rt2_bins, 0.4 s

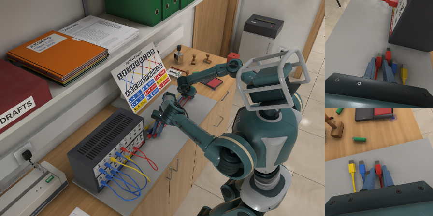R 596 -237 30, 9 -52 -85, -98 -18 1, 21. L 528 145 31, -12 63 -77, 98 18 -1, 21. Base. Camera -223 889 1150, 52 -54 -66, -73 -68 0

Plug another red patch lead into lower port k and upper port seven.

0 129 125 127 128 128 128 207 128 130 127 128 128 128 207 128 128 128
